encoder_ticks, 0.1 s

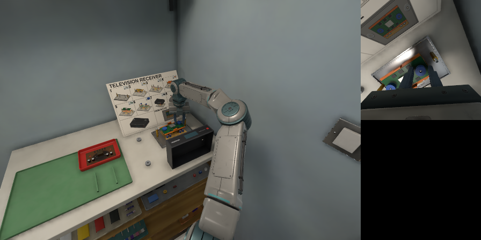R joints 54 65 70 69 -59 82 -145, 642 -247 907, 0 -1 -100, -44 -90 1, 34. Torso joints 459. Base. Camera -1 108 1484, 69 -39 -61, -49 -87 0
2668,2783,2842,2838,1375,2981,393,34,459,0,0,2048

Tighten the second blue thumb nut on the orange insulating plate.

2665,2780,2835,2837,1380,2978,427,20,459,0,0,2048
